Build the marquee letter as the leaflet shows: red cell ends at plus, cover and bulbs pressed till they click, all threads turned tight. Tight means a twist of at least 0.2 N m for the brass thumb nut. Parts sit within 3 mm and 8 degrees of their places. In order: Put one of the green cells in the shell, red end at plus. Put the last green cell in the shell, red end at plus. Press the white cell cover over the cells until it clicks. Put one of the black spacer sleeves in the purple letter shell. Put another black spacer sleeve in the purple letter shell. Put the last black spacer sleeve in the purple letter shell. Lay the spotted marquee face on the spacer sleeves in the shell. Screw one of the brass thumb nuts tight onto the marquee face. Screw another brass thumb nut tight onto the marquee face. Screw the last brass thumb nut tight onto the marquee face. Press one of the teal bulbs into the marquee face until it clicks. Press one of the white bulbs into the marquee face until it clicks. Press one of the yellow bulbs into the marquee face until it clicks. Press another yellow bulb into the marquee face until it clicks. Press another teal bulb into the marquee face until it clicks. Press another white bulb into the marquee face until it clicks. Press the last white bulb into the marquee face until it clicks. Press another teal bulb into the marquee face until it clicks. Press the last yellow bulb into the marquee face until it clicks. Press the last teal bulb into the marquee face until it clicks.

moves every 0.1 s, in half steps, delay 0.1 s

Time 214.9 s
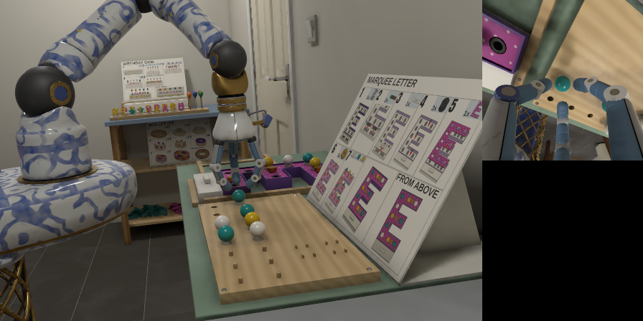C512 R493563493500600500514500401036t500474647i522513646m477513646e445457542

R500522500t500503500i498499500m502499500
R500522500t500505500i496498500m504498500
R502518499t500505500m504498500
R500510500t500505500i496498500m504498500
Rt500504500i496498500m504497500
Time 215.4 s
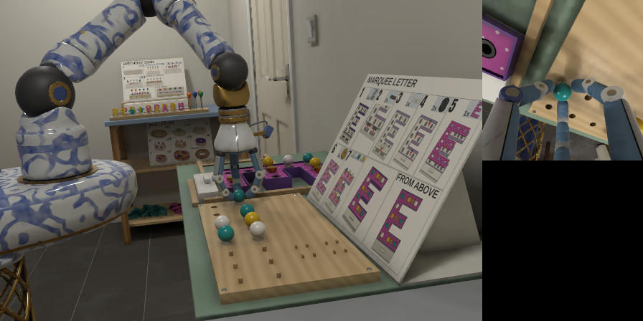C512 R493568493500600500513500401027t500479647i519511646m481511647e448460542

Rt500502499i498499499m502498499
Rt500508496i491495495m510494495
Rt500513494i485491492m516491491
R500498500t500514493i485491491m517490490
R500488500i485491492
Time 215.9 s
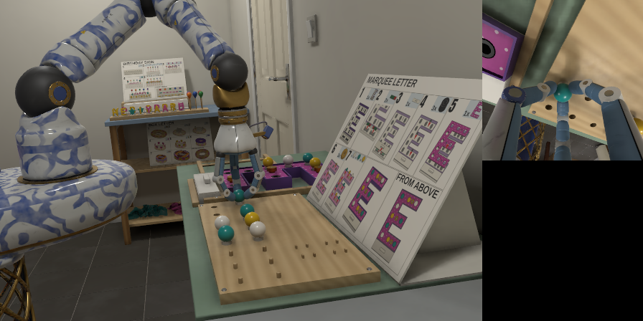C512 R493568493500600500513500401020t500483646i515509645m484510646e448460542

R500478500
R500462500
R500450504m516490491
R501452520t500513493i483491490m518489489
R504464541t500516492i481489489m520487488
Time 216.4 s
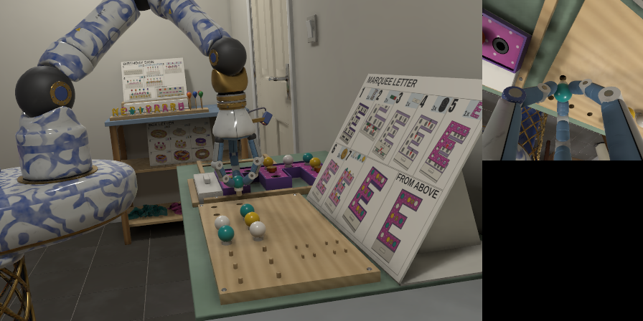C512 R493559493500600500513500401020t500483646i515509645m484510646e444456542

R508480566t500517491i479488487m522486486e462504536
R508492588t500516492i480489488m521487487
R511498607t500512494i485492492m516490491
R511500616
R512500618e459524542
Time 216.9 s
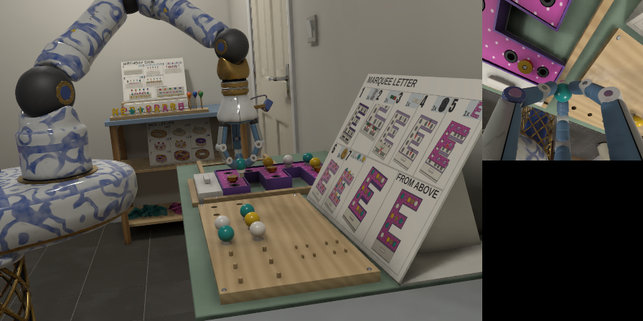C512 R495556515500600500513500401019t500483645i515509645m484510646e434456550

R513500620t500515493i482490490m519488489
R511504616t500513494i484491491m518489490
R511508612t500515492i481490489m520487488
R510514592t500517491i479489487m522486486
R508518571t500518490i479488486m523486485
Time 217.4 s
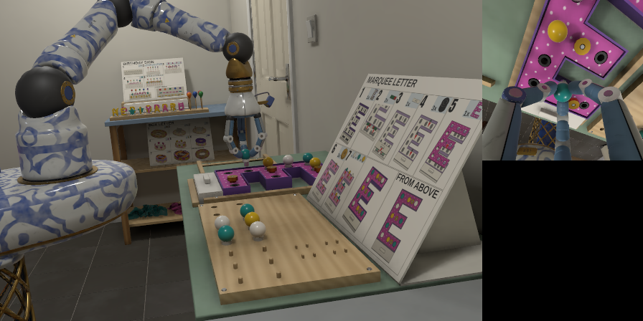C512 R498557545500600499513499401019t500483646i515509645m484509646e425463560

R505516545
R503510523t500515492i482490489m520488488
R500506509t500512494i486493492m516490491
Re498506505
hold
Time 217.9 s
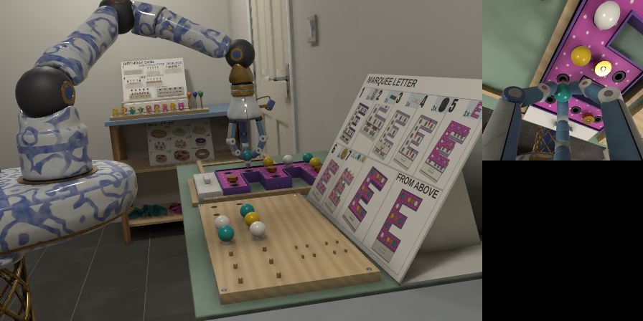C512 R499560554500600500513500401019t500483645i515509645m484510646e424467563

Ri485492492
hold
R500502500501500502500
R501508502
R502514499501500502500
R502518499
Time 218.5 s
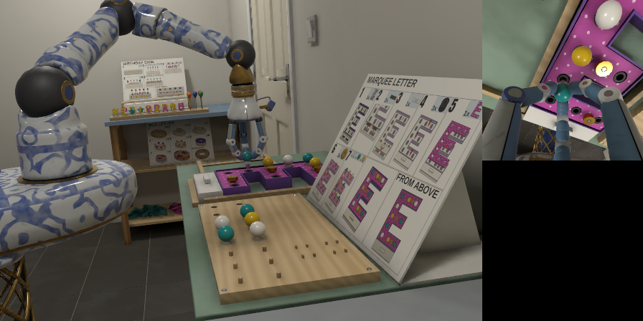C512 R499561554499600501514501401019t500483645i515509645m484510646e425468564

R499520498
R500522500
R500522500
R500520500
R500518500t500515493i482490490m520488488
